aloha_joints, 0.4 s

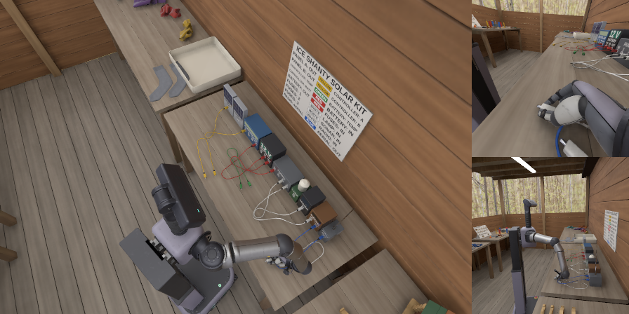R joints 92 34 -16 71 -138 80 61, 298 -307 811, -61 33 -72, 47 88 0, 2, tips 14 29 104, 13 50 105, 6 37 55, -8 34 49. Torso joints 832. Base. Camera -42 -375 2340, 38 35 -86, 69 -72 1
[1.601, 0.599, -0.275, 1.231, -2.400, 1.397, 1.066, 0.02, 0.014, 0.029, 0.104, 0.013, 0.050, 0.105, 0.006, 0.037, 0.055, -0.008, 0.034, 0.049, 0.832, 0.000, 0.000, 0.000]

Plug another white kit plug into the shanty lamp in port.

[1.613, 0.595, -0.280, 1.264, -2.400, 1.380, 1.052, 0.00, 0.013, 0.036, 0.102, 0.014, 0.042, 0.103, 0.006, 0.038, 0.053, -0.008, 0.035, 0.047, 0.832, 0.000, 0.000, 0.000]
